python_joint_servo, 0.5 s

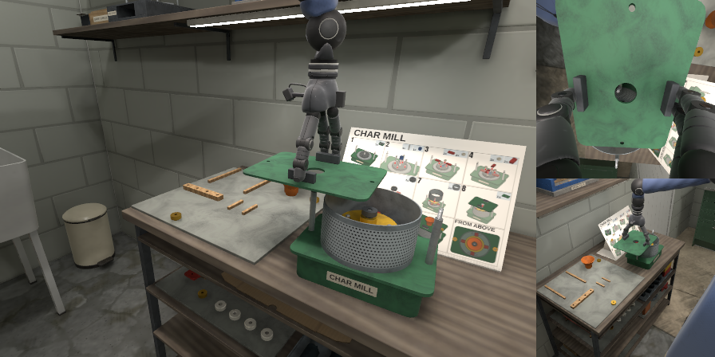R joints 115 39 -123 90 -73 19 119, 853 -342 238, 1 1 -100, 95 32 1, 152, tips 0 -90 176, 15 90 178, -15 89 178. Torso joints 740. Base. Camera 351 -758 433, 61 71 -35, 76 -65 1
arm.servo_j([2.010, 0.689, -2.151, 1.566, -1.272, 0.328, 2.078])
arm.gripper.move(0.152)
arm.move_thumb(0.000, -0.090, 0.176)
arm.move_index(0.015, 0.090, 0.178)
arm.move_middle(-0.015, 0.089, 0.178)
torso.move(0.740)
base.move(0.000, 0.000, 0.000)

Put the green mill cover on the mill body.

arm.servo_j([2.018, 0.745, -2.215, 1.445, -1.274, 0.346, 1.889])
arm.gripper.move(0.143)
arm.move_thumb(0.000, -0.055, 0.184)
arm.move_index(0.015, 0.061, 0.185)
arm.move_middle(-0.015, 0.061, 0.185)
